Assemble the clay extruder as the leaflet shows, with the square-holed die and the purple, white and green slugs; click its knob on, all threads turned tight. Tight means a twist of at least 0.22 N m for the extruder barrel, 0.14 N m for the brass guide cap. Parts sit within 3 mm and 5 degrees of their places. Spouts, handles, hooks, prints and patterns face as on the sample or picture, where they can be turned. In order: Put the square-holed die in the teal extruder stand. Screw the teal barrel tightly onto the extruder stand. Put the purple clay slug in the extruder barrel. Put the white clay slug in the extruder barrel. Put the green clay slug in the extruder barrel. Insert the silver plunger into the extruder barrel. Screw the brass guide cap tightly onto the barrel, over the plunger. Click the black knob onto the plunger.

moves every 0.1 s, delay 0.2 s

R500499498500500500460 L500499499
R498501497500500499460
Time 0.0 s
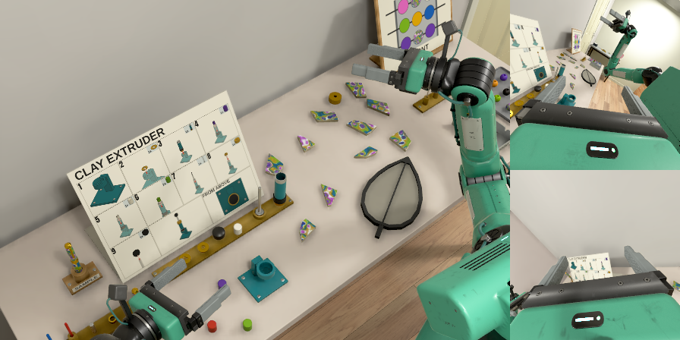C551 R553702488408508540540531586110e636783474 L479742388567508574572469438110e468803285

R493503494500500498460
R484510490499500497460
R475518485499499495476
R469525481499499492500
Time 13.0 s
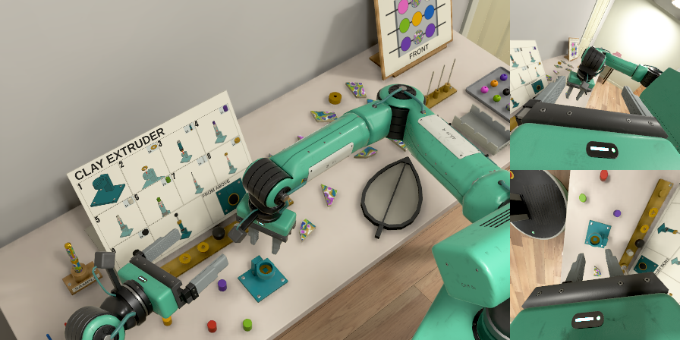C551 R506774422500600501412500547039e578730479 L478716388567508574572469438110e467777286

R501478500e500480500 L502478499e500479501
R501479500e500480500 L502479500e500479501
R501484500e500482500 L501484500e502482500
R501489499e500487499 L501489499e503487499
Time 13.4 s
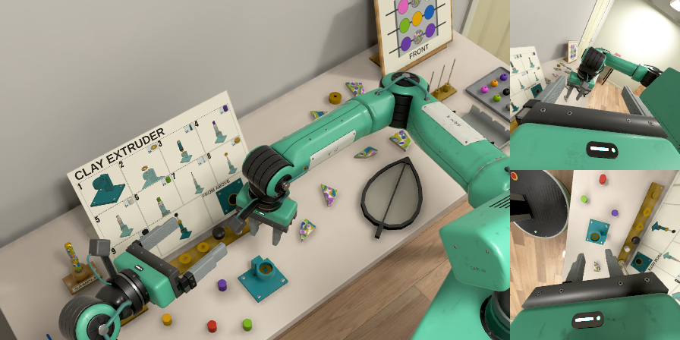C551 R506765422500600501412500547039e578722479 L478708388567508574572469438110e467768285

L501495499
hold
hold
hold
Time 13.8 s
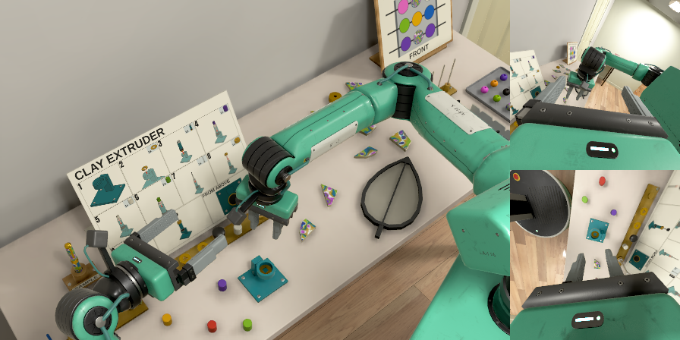C551 R506760422500600501412500547039e578716479 L478702387567508574572469438110e468763285

hold
B500499500
B503491500
B508478500
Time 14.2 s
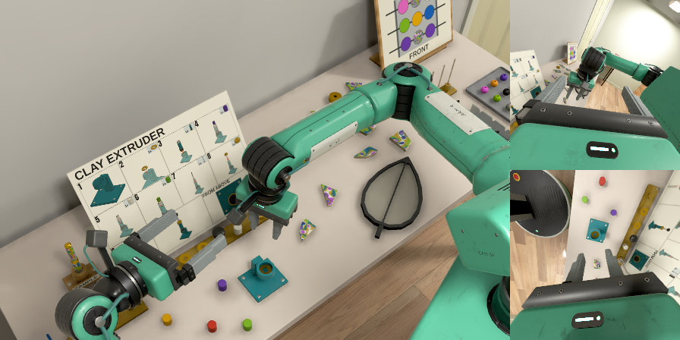C551 R506760422500600501412500547039e578716479 L478702388567508574572469438110e468763285

B514465500
B517455499
B519449499
B520447499
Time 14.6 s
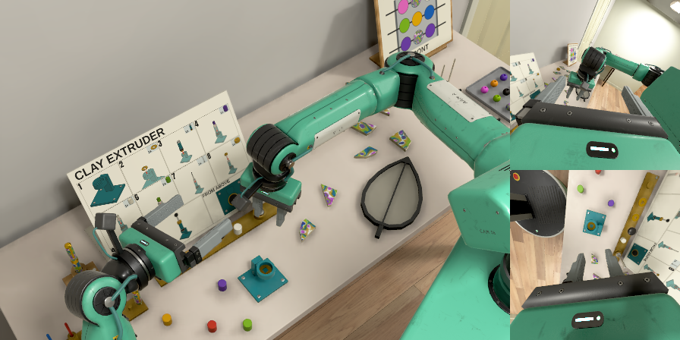C551 R509759433500600501412500547039e581716488 L481702398567507574572469438110e470763294

R501498497 B519450500
B516457500
B512468499
B507482499
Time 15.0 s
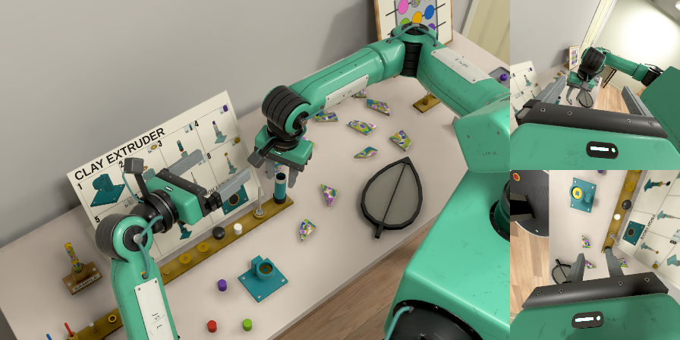C551 R515760458500600500412500547039e587716511 L488702423567508574572469438110e476763317

hold
hold
hold
hold
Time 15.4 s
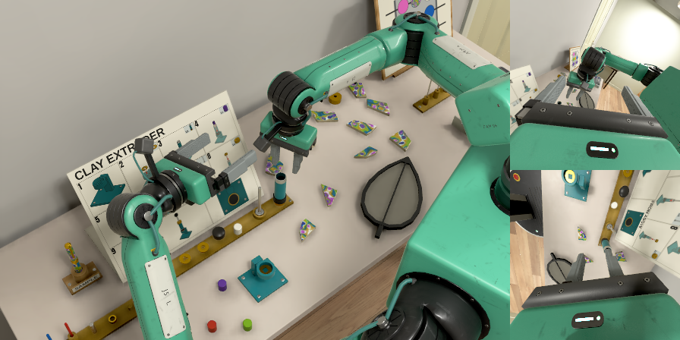C551 R517760464500600500412500547039e589716521 L490702430567508574572469438110e479763327

hold
hold
hold
hold
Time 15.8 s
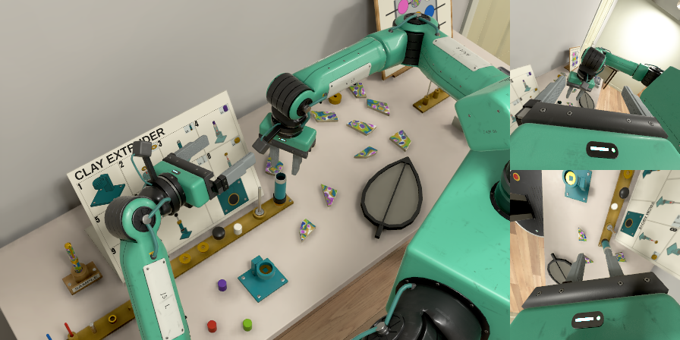C551 R517760464500600501412500547039e590716521 L489702429567508574572469438110e479763327

R501497503500498500506 L499496498499499502500
R500498509500496500500 L497492498498497504500
R500506518500492500500 L489488496496495507500
R499516525500488500500 L480488492493492510500
